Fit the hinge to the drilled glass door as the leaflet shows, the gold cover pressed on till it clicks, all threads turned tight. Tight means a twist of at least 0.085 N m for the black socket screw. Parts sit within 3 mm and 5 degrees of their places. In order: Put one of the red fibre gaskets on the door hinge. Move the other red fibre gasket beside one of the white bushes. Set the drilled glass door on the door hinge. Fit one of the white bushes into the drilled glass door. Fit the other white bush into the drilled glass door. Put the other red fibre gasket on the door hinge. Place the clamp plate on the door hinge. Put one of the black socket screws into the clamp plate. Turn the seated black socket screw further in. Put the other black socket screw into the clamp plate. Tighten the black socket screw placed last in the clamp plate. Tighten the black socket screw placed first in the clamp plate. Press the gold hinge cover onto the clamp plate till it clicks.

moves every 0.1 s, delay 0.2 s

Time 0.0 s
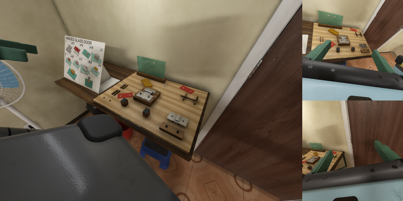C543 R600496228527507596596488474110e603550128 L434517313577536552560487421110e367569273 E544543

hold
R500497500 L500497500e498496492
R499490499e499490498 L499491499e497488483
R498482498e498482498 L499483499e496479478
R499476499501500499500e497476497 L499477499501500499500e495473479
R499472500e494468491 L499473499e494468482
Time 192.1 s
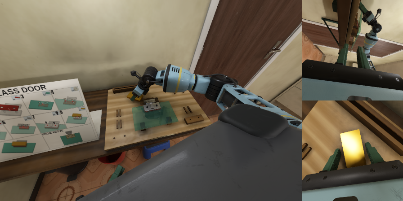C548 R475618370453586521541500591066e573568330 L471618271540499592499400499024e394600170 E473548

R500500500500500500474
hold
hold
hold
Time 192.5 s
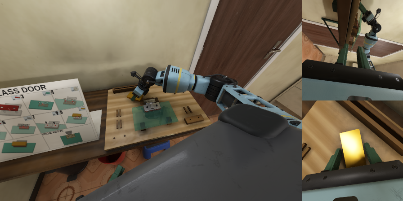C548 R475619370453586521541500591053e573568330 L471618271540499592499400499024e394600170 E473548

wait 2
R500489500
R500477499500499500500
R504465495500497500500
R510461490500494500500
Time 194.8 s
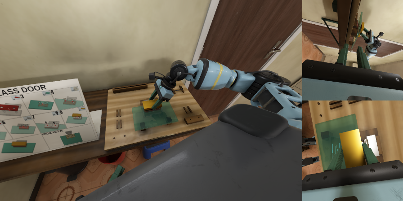C548 R503602340450586488478500597050e604559322 L471618271540499592499400499024e394600170 E473548

R500504500
R500505500
R500505500
R500505500
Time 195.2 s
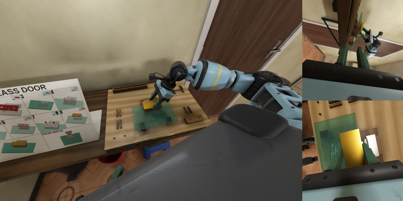C548 R503604340450586488477500597050e604560322 L471618271540499592499400499024e394600170 E473548

R500506500
R500505500
R500505500
R500505500
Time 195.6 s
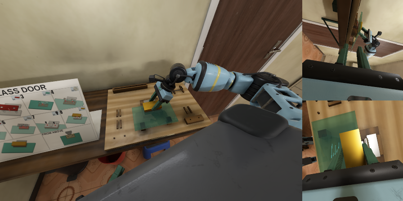C548 R503606340450586488477500597050e604560321 L471618271540499592499400499024e394600170 E473548

R500505500
R500508500
R500510500
R500512500
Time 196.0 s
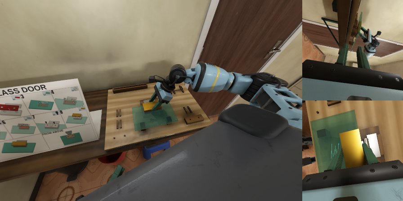C548 R503607340449585488477500597050e604561322 L471618272540499592499400499024e394600170 E473548

R500514500
R500515499
R500501501500500500500
R500500500500500499500
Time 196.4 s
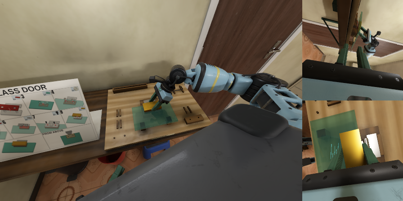C548 R503607341448585488477500597050e604561322 L471618272540499592499400499024e394600171 E473548

hold
hold
hold
hold
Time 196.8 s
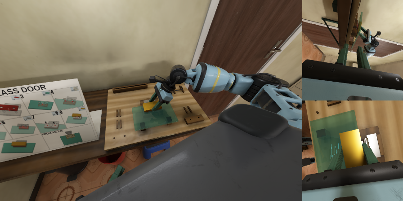C548 R503607340448585488477499597050e604561321 L471617271540499592499400499024e394600170 E473548

R500500499500500498500
hold
R500499499
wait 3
R500501499499500499515
hold
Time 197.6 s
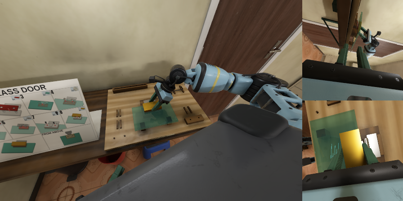C548 R503607340449585488477500597050e604561321 L471617271540499592499400499024e394600170 E473548

hold
hold
R501498501
R501489501
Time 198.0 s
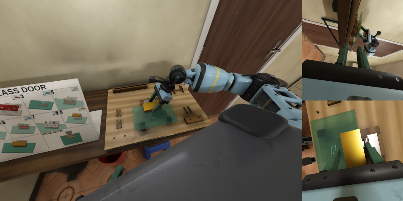C548 R503607340450585488477501597065e604561321 L471618271540499592499400499024e394600170 E473548

R503478501
R514470504
R528468506
R538471509
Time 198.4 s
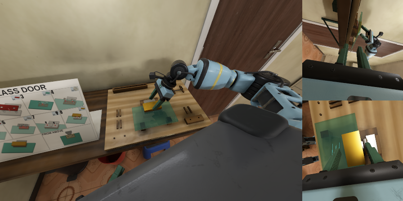C548 R504601340450586488477501597065e604560322 L471618271540499592499400499024e394600170 E473548

R541478509500500500500
R534484508
R523489506
R511495503
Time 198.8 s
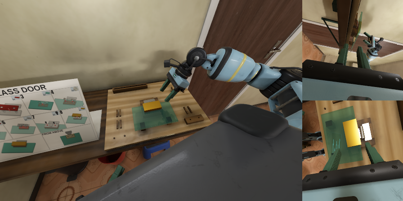C548 R520589344449585488477500597065e614553316 L471618271540499592499400499024e394600170 E473548

R503498501
hold
R500500500
hold
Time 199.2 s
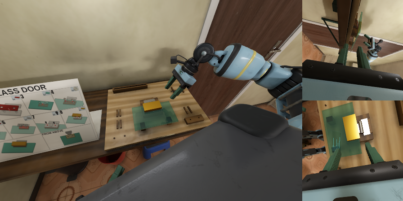C548 R525587345450585488477500597065e618551312 L471618271540499592499400499024e394600170 E473548

hold
hold
hold
hold
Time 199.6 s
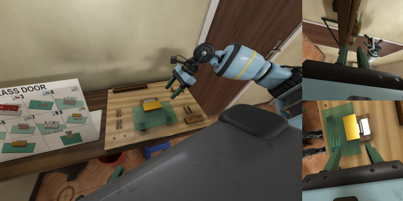C548 R525587345450585488477500597065e618551313 L471618271540499592499400499024e394600170 E473548

hold
hold
hold
hold
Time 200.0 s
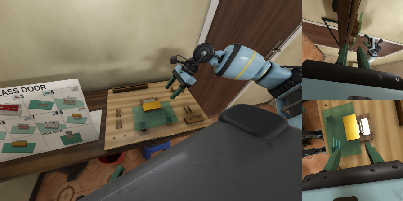C548 R525587345450586488477500597065e618551313 L471618271540499592499400499024e394600170 E473548

done
